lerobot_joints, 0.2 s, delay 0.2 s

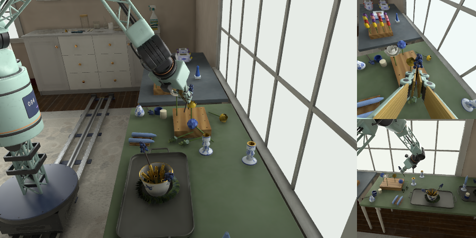R joints 30 55 84 56 55 -128, 930 -250 222, 35 57 -74, 85 -52 0, 4. Torso joints 158. Base. Camera 849 -1296 689, 4 88 -48, 100 -6 -3
{"j1.pos": 29.6, "j2.pos": 55.1, "j3.pos": 84.4, "j4.pos": 55.6, "j5.pos": 54.7, "j6.pos": -127.7, "grip.pos": 2, "t1.pos": 157.5, "forward.pos": 0.0, "left.pos": 0.0, "turn_left.pos": 0.0}

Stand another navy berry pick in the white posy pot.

{"j1.pos": 35.8, "j2.pos": 57.2, "j3.pos": 80.6, "j4.pos": 51.1, "j5.pos": 58.8, "j6.pos": -128.7, "grip.pos": 0, "t1.pos": 157.6, "forward.pos": 0.0, "left.pos": -0.2, "turn_left.pos": 0.0}
